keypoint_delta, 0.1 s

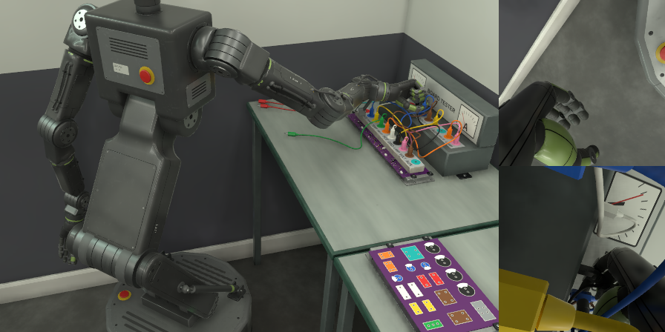R 558 758 1463, 75 29 -60, 66 -18 73, 0, tips 15 36 106, 19 55 108, 6 45 62, -11 43 56, -22 42 51. L -608 1230 1278, -7 65 -75, 31 -71 -64, 36, tips 15 -21 124, 21 -72 126, 4 -73 125, -12 -73 122, -27 -75 109. Base. Camera 1668, 0 55 83, 100 1 0

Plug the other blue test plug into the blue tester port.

R502492494491531509497528514t506525483i505477482m500499501r500501500l500500501 L500500500502497497499503503t500500500i500500500m500499500r500500500l500499500 B500500500
